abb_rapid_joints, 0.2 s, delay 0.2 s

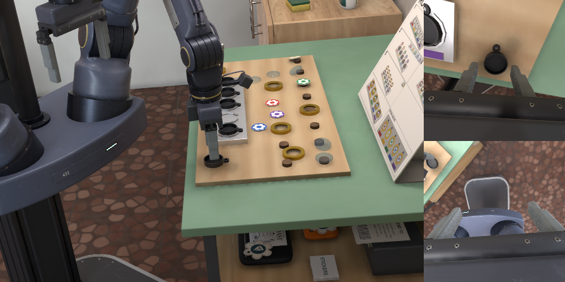R joints 79 -35 84 97 14 89 3, 336 -102 1133, 0 0 -100, 0 -100 0, 110. L joints -24 35 -17 114 -17 37 70, 412 148 853, 0 1 -100, 72 -70 0, 54. Torso joints 487. Camera 1263 -812 1583, -58 65 -49, 78 62 -9
T_ROB_R: MoveAbsJ [78.7,-34.6,84.3,96.7,14.3,88.8,3.4], vmax, fine, tool0;
T_ROB_R: g_MoveTo 110.0;
T_ROB_L: MoveAbsJ [-24.2,35.0,-17.0,113.6,-17.4,37.4,69.8], vmax, fine, tool0;
T_ROB_L: g_MoveTo 54.0;
Set_torso [486.6];

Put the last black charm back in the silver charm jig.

T_ROB_L: MoveAbsJ [-23.9,36.4,-17.0,113.3,-17.0,36.3,70.3], vmax, fine, tool0;
